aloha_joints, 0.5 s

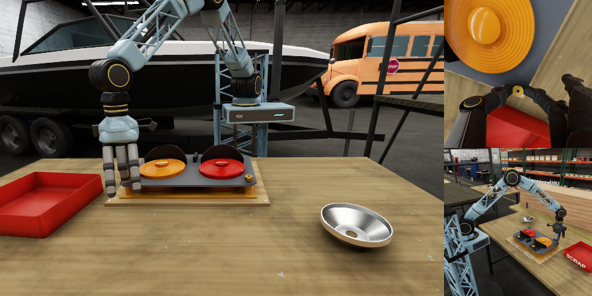R joints 35 44 -8 88 7 48 -58, 634 -483 67, 0 -1 -100, 97 23 0, 19, tips 0 -22 176, 30 95 176, 0 20 178, -30 98 176. Torso joints 528. Base. Camera 1264 -262 341, -95 10 -31, 11 99 -1
[0.608, 0.770, -0.135, 1.540, 0.124, 0.834, -1.018, 0.13, 0.000, -0.022, 0.176, 0.030, 0.095, 0.176, 0.000, 0.020, 0.178, -0.030, 0.098, 0.176, 0.528, 0.000, 0.000, 0.000]

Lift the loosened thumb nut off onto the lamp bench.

[0.741, 0.762, 0.064, 1.542, -0.059, 0.831, -1.731, 0.03, 0.000, -0.010, 0.171, 0.030, 0.095, 0.177, 0.000, 0.001, 0.170, -0.030, 0.098, 0.175, 0.529, 0.000, 0.000, 0.000]
